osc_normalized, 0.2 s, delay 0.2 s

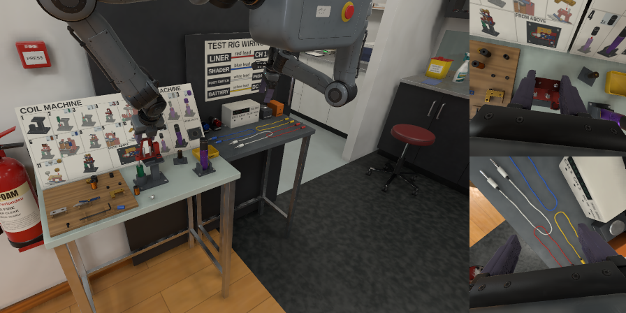R 390 -218 1098, 19 8 -98, 91 -40 14, 94. L 294 411 1063, 57 1 -82, 1 -100 0, 40. Base. Camera -601 650 1523, 70 -50 -51, -56 -83 5

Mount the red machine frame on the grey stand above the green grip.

[0.000, 0.000, 0.000, 0.000, 0.000, 0.000, -1.00, -0.002, -0.001, -0.035, 0.000, 0.000, 0.000, 0.37, 0.000, 0.000, 0.000]
